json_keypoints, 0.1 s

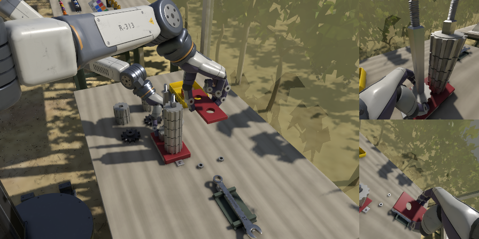R 551 -392 303, 0 -14 -99, 100 0 0, 45, tips 15 16 124, 23 76 126, 7 76 125, -10 43 56, -22 41 51. L 544 -167 43, -15 -51 -84, -96 28 1, 50, tips 15 -11 125, 24 -75 125, 6 -76 125, -10 -43 56, -22 -42 51. Base. Camera 274 -877 677, 32 73 -61, 92 -40 1
{"right": {"points": [551.7, -375.6, 421.4, 519.0, -392.3, 302.7, 583.7, -392.2, 302.5], "thumb": [14.8, 16.1, 124.5], "index": [23.4, 75.6, 125.6], "middle": [6.7, 75.8, 125.1], "ring": [-10.3, 43.1, 56.1], "little": [-21.7, 41.5, 51.2]}, "left": {"points": [562.6, -104.9, 144.5, 510.5, -156.9, 43.6, 577.5, -176.1, 43.0], "thumb": [14.7, -11.0, 124.5], "index": [23.9, -74.9, 125.2], "middle": [6.0, -76.4, 125.0], "ring": [-9.8, -43.1, 56.1], "little": [-21.7, -42.0, 50.6]}, "base": [0.0, 0.0, 0.000]}

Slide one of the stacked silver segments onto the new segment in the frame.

{"right": {"points": [551.7, -375.5, 421.6, 526.5, -392.2, 302.9, 576.2, -392.1, 302.7], "thumb": [15.7, 37.0, 120.5], "index": [22.3, 64.5, 123.9], "middle": [6.4, 65.8, 122.2], "ring": [-10.6, 42.7, 55.6], "little": [-21.1, 40.9, 51.5]}, "left": {"points": [562.6, -104.9, 144.7, 509.8, -156.6, 43.6, 578.2, -176.1, 42.9], "thumb": [14.8, -8.7, 124.6], "index": [24.1, -77.2, 125.4], "middle": [6.1, -78.7, 125.2], "ring": [-10.0, -42.9, 55.9], "little": [-21.3, -42.0, 50.5]}, "base": [0.0, 0.1, 0.000]}
